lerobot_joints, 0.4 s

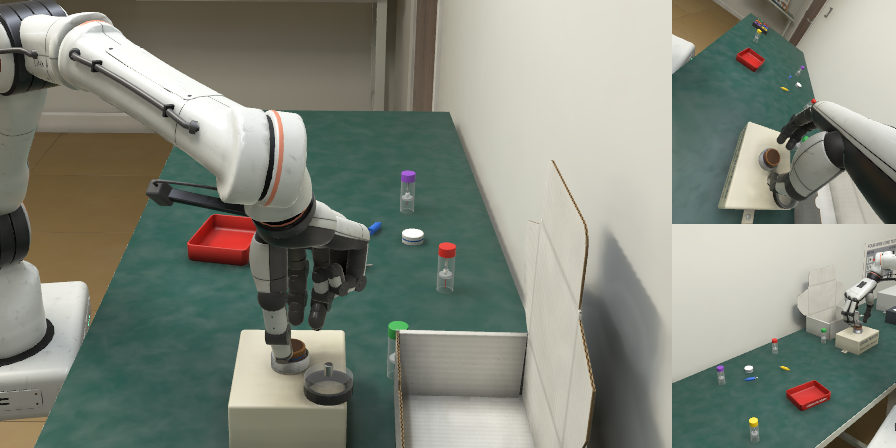R joints 54 28 72 -7 121 -159, 463 -365 924, 2 1 -100, 47 88 2, 56, tips 21 27 177, 34 105 178, 8 105 178, -14 57 91, -31 56 82. Torso joints 329. Camera 338 -1325 1472, 16 90 -40, 99 -17 1
{"j1.pos": 54.4, "j2.pos": 27.6, "j3.pos": 72.2, "j4.pos": -7.2, "j5.pos": 120.6, "j6.pos": -158.6, "grip.pos": 41, "thumb_x.pos": 21.2, "thumb_y.pos": 27.4, "thumb_z.pos": 176.5, "index_x.pos": 34.2, "index_y.pos": 105.1, "index_z.pos": 178.1, "middle_x.pos": 8.3, "middle_y.pos": 104.8, "middle_z.pos": 177.8, "ring_x.pos": -14.0, "ring_y.pos": 57.3, "ring_z.pos": 91.0, "little_x.pos": -30.6, "little_y.pos": 56.0, "little_z.pos": 82.2, "t1.pos": 328.6}

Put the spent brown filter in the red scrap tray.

{"j1.pos": 54.6, "j2.pos": 27.1, "j3.pos": 76.3, "j4.pos": -5.1, "j5.pos": 117.8, "j6.pos": -158.8, "grip.pos": 41, "thumb_x.pos": 21.5, "thumb_y.pos": 27.3, "thumb_z.pos": 176.6, "index_x.pos": 34.2, "index_y.pos": 104.3, "index_z.pos": 178.1, "middle_x.pos": 9.3, "middle_y.pos": 104.7, "middle_z.pos": 177.8, "ring_x.pos": -14.1, "ring_y.pos": 57.1, "ring_z.pos": 93.2, "little_x.pos": -29.5, "little_y.pos": 55.9, "little_z.pos": 84.9, "t1.pos": 328.6}
